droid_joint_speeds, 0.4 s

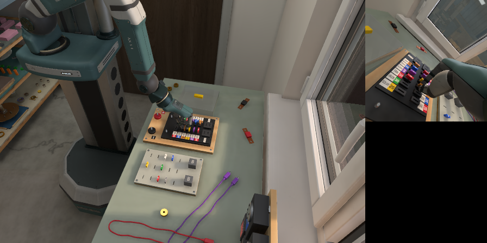R joints -83 54 118 -35 -2, 107 512 754, 3 9 -99, 9 99 10, 0, tips 15 38 124, 16 54 126, 6 45 64. Torso joints 645. Base. Camera 789 662 1533, -66 -15 -73, -22 98 -1

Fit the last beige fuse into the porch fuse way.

[0.00, -0.02, 0.01, 0.01, 0.00, 1.00, 0.000, -0.004, 0.000, -0.001, 0.002, 0.001, 0.000, 0.000, 0.009, 0.000, 0.000, 0.000, 0.000]
